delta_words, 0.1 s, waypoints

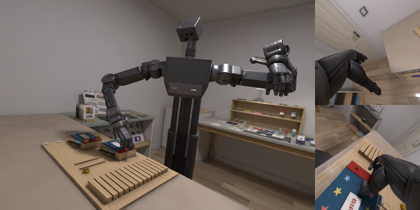R -125 343 817, 5 100 5, 77 0 -64, 20, tips 13 17 91, 14 62 91, 5 36 61, -8 33 53, -18 33 49. L 429 -19 609, 0 100 0, 29 0 96, 81, tips 13 10 103, 18 -89 104, 3 -90 105, -11 -90 102, -24 -88 86. Base. Camera 400, 1 12 99, 99 -10 0

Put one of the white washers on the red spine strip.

R left 4 up 25 away 1 cw 1 close 6t501503499i500498500m500500500r500501502l500500501 L right 0 B500501500
